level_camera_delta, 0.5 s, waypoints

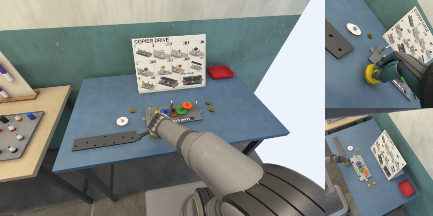R -31 533 370, 1 100 5, -16 -5 99, 7, tips 13 30 104, 20 49 105, 5 51 106. Base. Head -9 47. Camera 574, 0 73 69, 100 0 0

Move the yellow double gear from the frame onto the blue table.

R501501500500496500502t500499500i500501500m500502500 B500500500
